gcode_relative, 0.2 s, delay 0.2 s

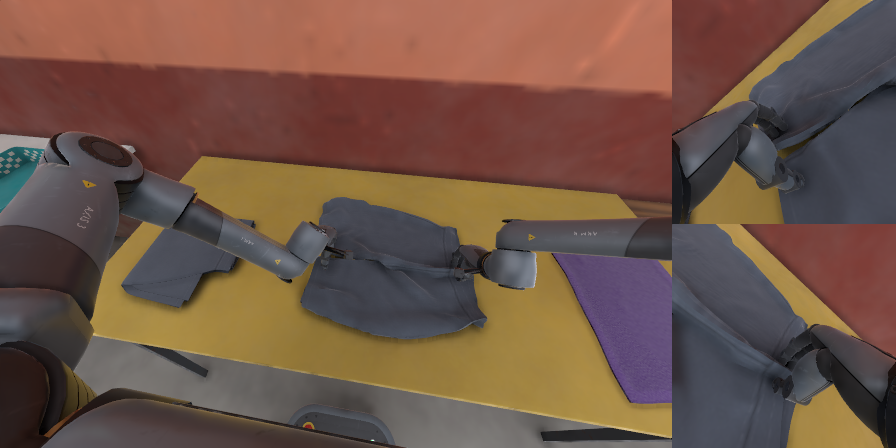R 539 -278 206, 1 -1 -100, 100 1 1, 18, tips 17 32 122, 25 65 123, 6 68 124, -14 64 121. L 546 101 207, 0 -1 -100, -100 0 0, 71, tips 17 -4 124, 28 -92 124, 6 -92 124, -16 -89 121. Base. Head 9 49. Camera 125 12 827, 65 10 -75, 15 -99 0

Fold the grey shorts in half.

T1 G91 G1 X0.2 Y-0.4 Z0.7 A0.0 B0.0 C0.0 S42.4
T1 M100 (thumb) 0.0 -4.5 0.6
T1 M100 (index) 0.2 3.3 0.4
T1 M100 (middle) 0.0 3.2 0.3
T1 M100 (ring) -0.3 2.9 0.0
T2 G91 G1 X0.0 Y0.0 Z0.0 A0.0 B0.0 C0.0 S23.3
T2 M100 (thumb) 1.0 -12.3 -3.0
T2 M100 (index) -0.5 8.7 -0.5
T2 M100 (middle) 0.0 7.2 0.0
T2 M100 (ring) 0.4 4.1 0.0
